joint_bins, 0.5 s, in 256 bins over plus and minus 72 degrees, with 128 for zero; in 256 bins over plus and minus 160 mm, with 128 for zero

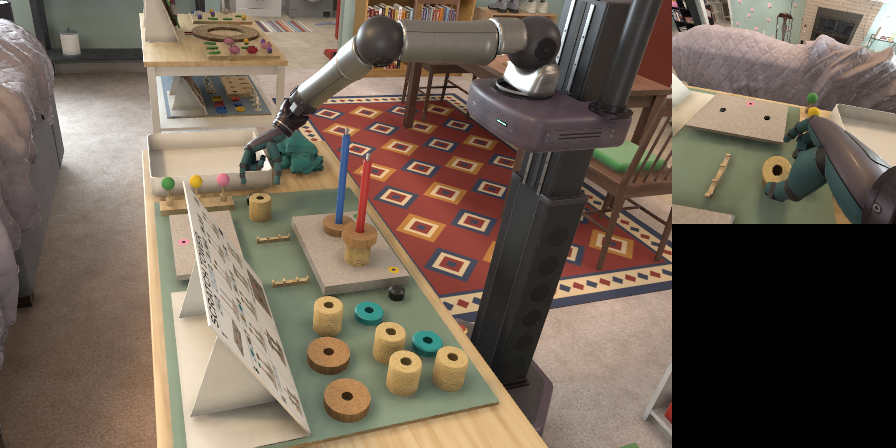R joints 5 90 -50 72 -53 -68 100, 623 -211 121, 9 46 -88, 98 -18 1, 46, tips 15 5 125, 15 88 126, 6 44 74, -10 40 67, -21 39 59. Torso joints 858. Base. Camera 881 1063 773, -30 -81 -51, -95 31 8

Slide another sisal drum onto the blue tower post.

130 132 130 123 129 130 128 122 128 128 128 128 128 128 128 128 128 128 128 128 128 128 128 128 128 128 128
